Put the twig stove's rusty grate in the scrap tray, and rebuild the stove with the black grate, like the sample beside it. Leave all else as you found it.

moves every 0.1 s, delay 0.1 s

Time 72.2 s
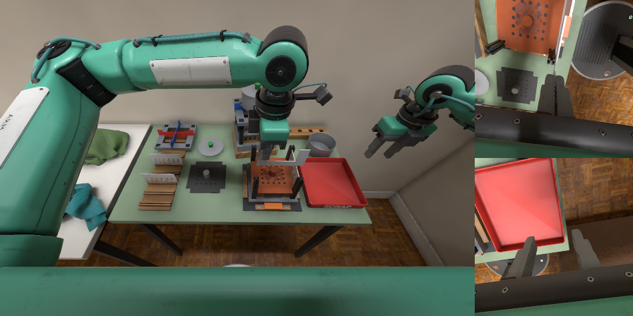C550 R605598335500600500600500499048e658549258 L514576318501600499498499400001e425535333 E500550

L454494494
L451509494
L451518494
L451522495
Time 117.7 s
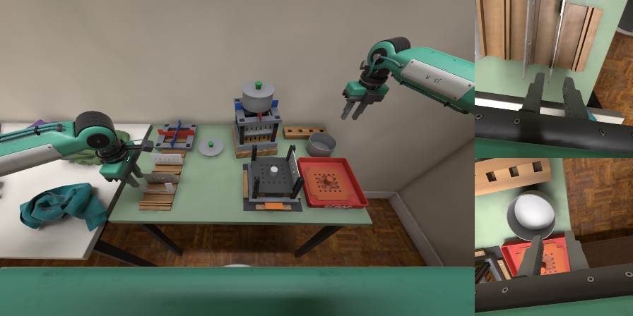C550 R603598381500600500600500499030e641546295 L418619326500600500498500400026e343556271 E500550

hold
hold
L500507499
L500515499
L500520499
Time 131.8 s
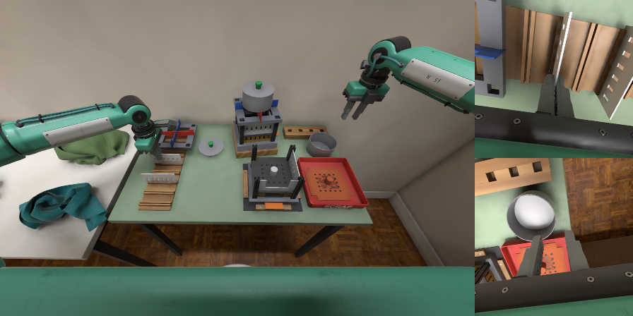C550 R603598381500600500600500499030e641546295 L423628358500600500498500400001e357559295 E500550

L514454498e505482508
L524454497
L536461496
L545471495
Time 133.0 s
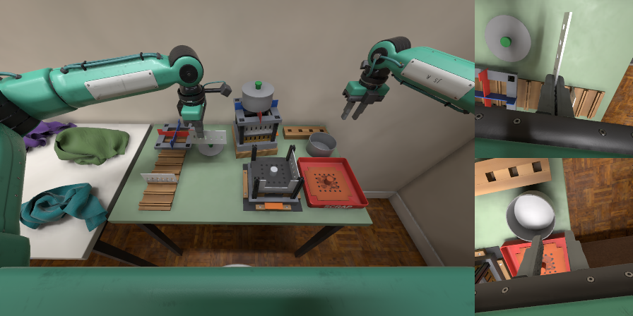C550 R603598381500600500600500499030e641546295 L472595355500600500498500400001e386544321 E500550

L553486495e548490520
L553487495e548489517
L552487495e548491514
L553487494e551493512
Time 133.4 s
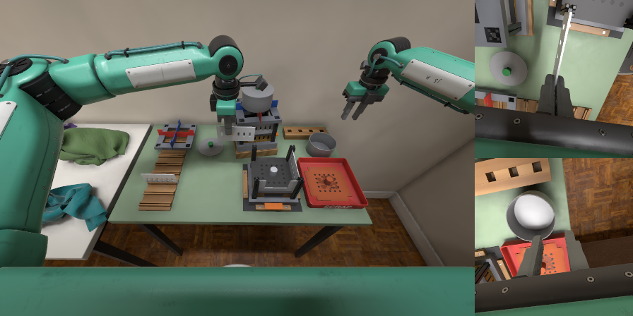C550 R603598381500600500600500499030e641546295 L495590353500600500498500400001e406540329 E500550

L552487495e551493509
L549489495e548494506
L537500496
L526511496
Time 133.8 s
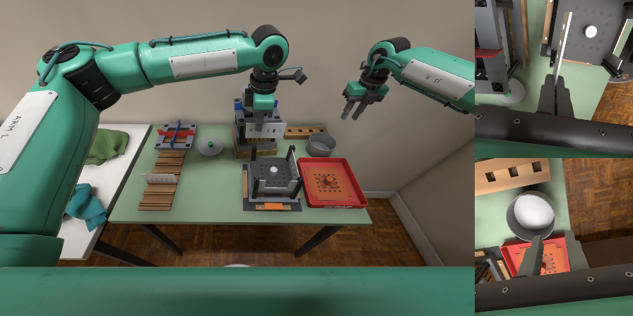C550 R603598381500600500600500499030e640546295 L517585351500600499498499400001e427537333 E500550

L513517498
L504515499
L499509499
hold
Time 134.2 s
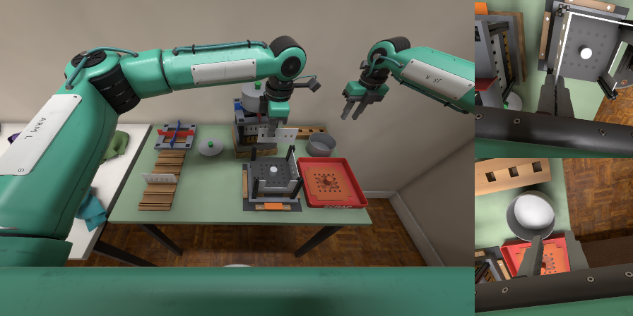C550 R603598381500600500600500499030e640546295 L524591351500600499498499400001e434540334 E500550

hold
hold
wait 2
L497499499
hold
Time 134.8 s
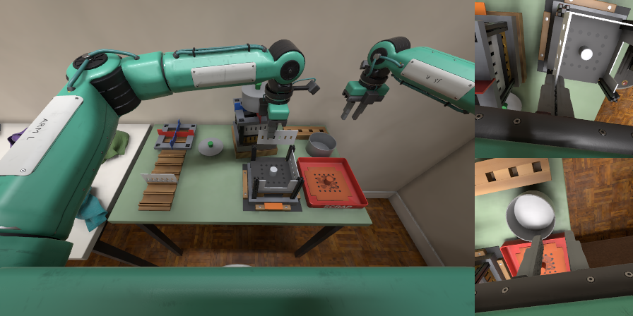C550 R603598381500600500600500499030e640546295 L524592351501600500498500400001e433541334 E500550

hold
hold
L499500500
L498501501
L498502501
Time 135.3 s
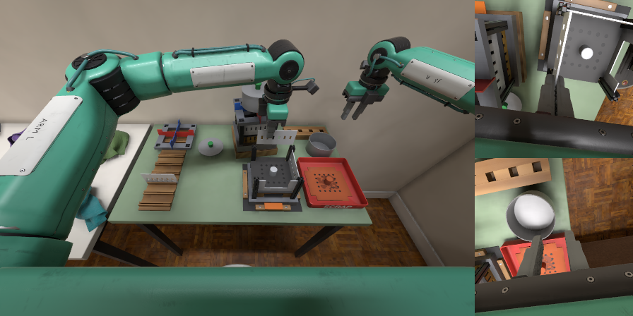C550 R603598381500600500600500499030e640546295 L524592351501600500498500400001e433541334 E500550

L498503500
L499504499
L499505499
L499507499
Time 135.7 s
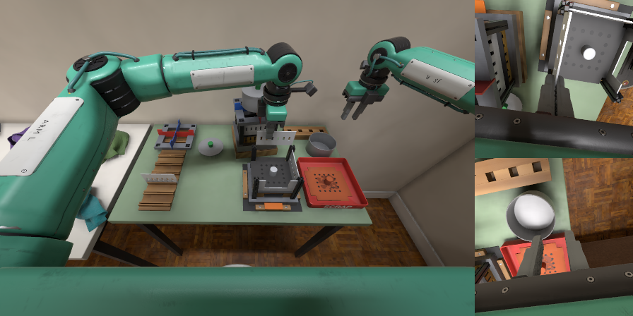C550 R603598381500600500600500499030e640546295 L524594351501600500498500400001e433542334 E500550

L499509498
L499506498
hold
hold
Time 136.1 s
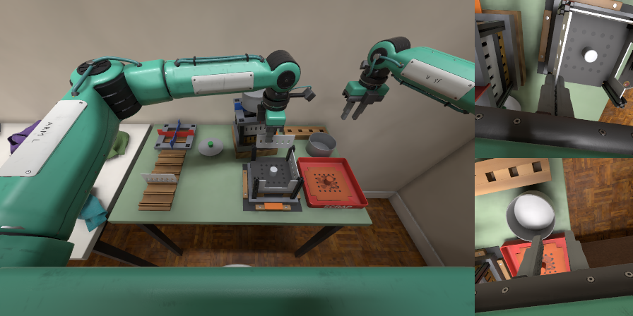C550 R603598381500600500600500499030e640546295 L524597351501600500498500400001e433544334 E500550

L499505499
L499513499e502507501
L499521500e502511501
L499524500e502513501
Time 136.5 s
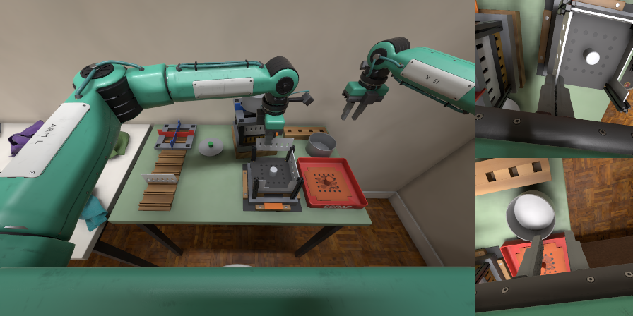C550 R603599381500600500600500499030e640546295 L524602351500600500498500400001e433546335 E500550

L499524499e502515501
L499520499e501511500
Re498503503 L499515499
L499509499500500500525
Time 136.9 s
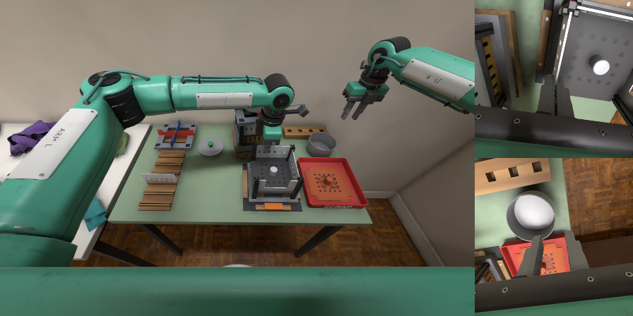C550 R603598381500600500600500499030e640546295 L524610351501600499498499400001e433550335 E500550

hold
hold
hold
hold
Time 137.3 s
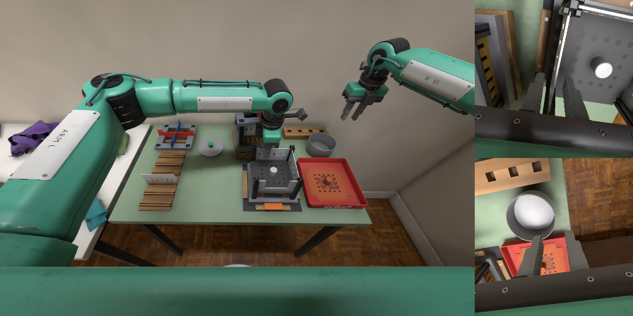C550 R603599381500600500600500499030e640546295 L524613351500600499498499400026e433551335 E500550

hold
L499488499
L498477499
L495466498
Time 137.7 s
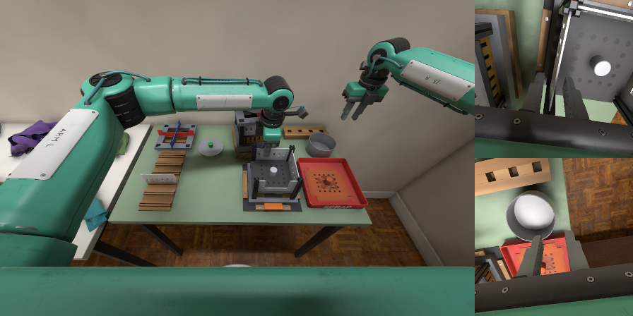C550 R603599381500600500600500499030e640546295 L524612351500600499498499400026e433550335 E500550

L488464496
L473474494
L458490493
L448500492
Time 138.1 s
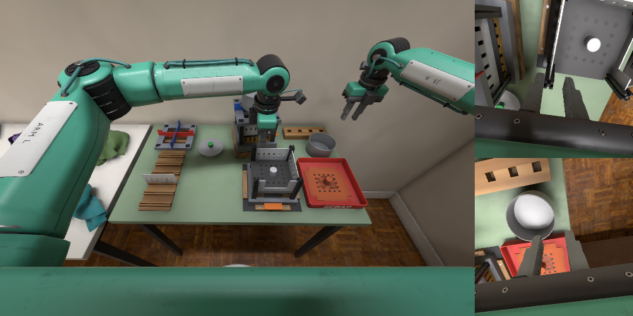C550 R603599381500600500600500499030e640546295 L516599350501600500498500400026e427544334 E500550

L443505491
L443506491e446503485
L443506491
L443505491
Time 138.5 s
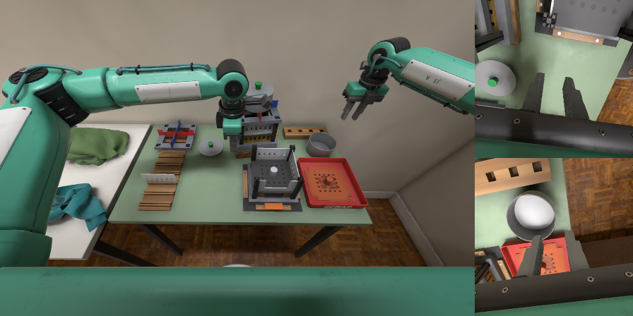C550 R603598381500600500600500499030e641546295 L493600347501600500498500400026e405545329 E500550

L443505491
L442506491
L443506491e452503469
L443506491
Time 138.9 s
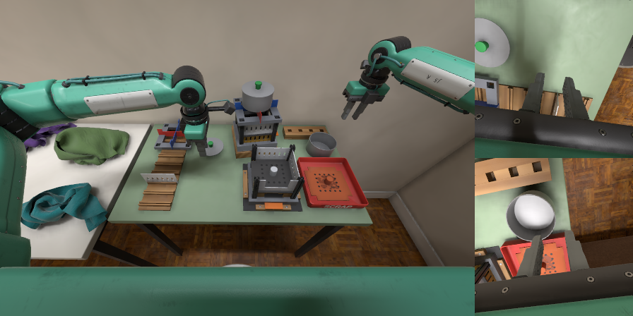C550 R603598381500600500600500499030e641546295 L472602344501600500498500400026e382547319 E500550

L443505491
L442506490
L443506491
L444509491e466504457
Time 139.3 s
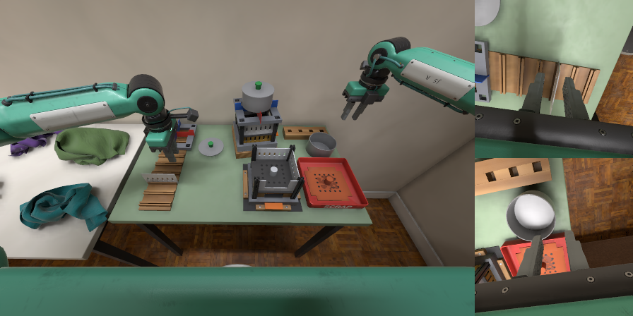C550 R603598381500600500600500499030e641546295 L445606340501600500498500400026e363550303 E500550

Re498498502 L447514491e470505458
L460524493e480509469
L473533496
L487531498
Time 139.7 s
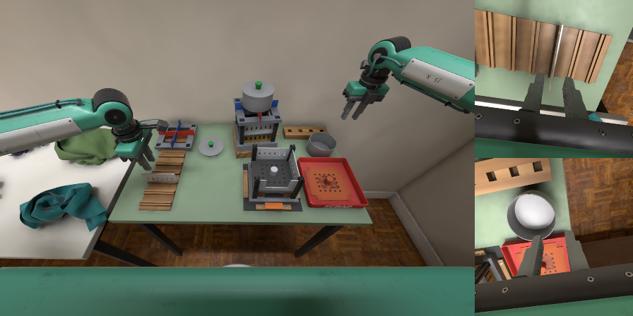C550 R603598381500600500600500499030e641545296 L425614337501600500498500400026e350552285 E500550

L496521499
L500509499
hold
L500499499
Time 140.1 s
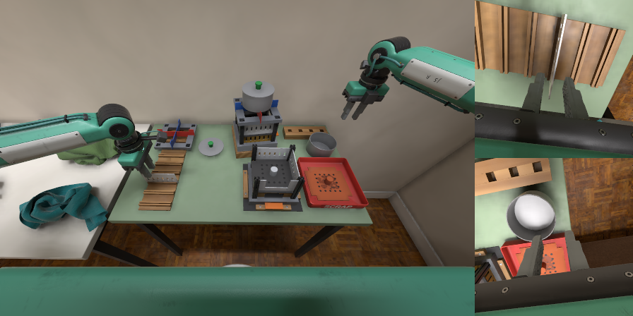C550 R603598381500600500600500499030e641545295 L423622336500600500498500400026e349556283 E500550

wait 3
L501499499
hold
L501499499
hold
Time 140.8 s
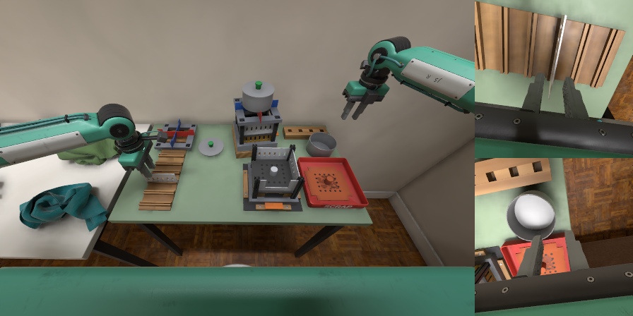C550 R603598381500600500600500499030e641545295 L423622337500600500498500400026e349556283 E500550

hold
hold
L499505499
L499511499
L499516499
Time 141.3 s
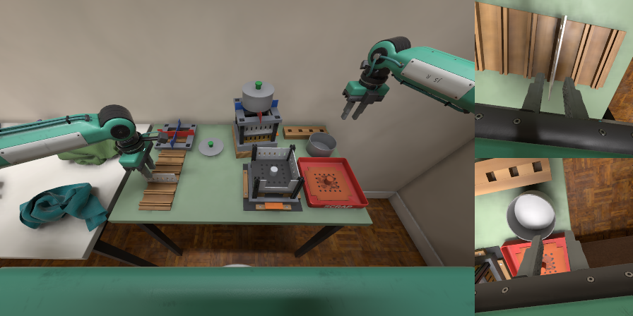C550 R603598381500600500600500499030e641545295 L423623336500600500498500400026e349556283 E500550

L499516500
L499514499
L500509499
L500505499
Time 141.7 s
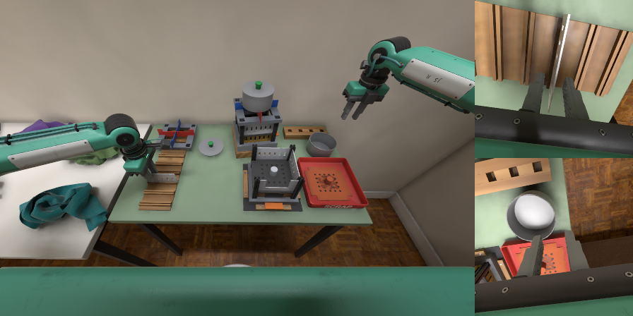C550 R603598381500600500600500499030e641545295 L423630336500600500498500400026e349558283 E500550

hold
hold
L500499499500500500474
hold
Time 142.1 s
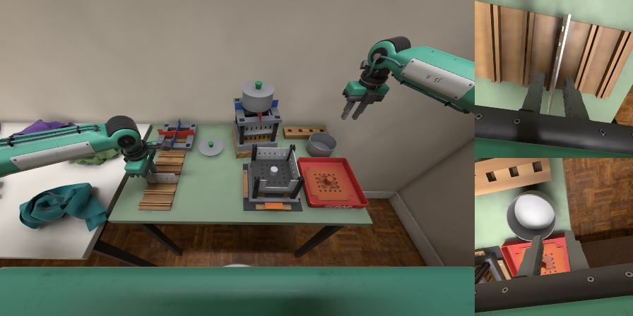C550 R603598381500600500600500499030e641545295 L423631336500600500498500400026e349559284 E500550

hold
hold
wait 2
L500493499
L500485499
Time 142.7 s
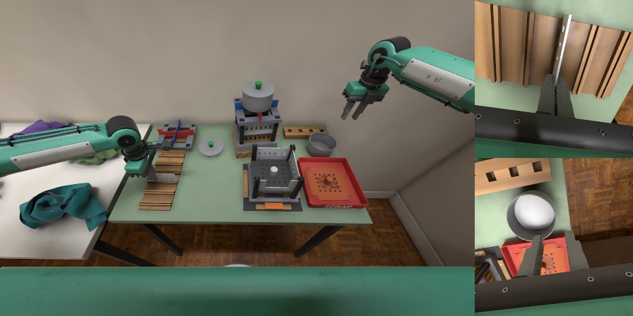C550 R603598381500600500600500499030e641545295 L423631336500600500498500400001e349559284 E500550

L502473499500499500500
L506463499500497500500e501486504
L518459498500491500500e507484513
L532460496500485500500e515485524
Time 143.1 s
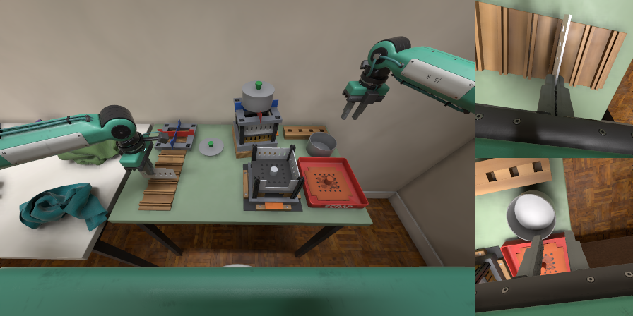C550 R603598381500600500600500499030e641545295 L424620337500600500500500400001e349555284 E500550

L543469496500479500500
L549477495500476500500
L553481495500474500500
L552482495500474500500e535490540
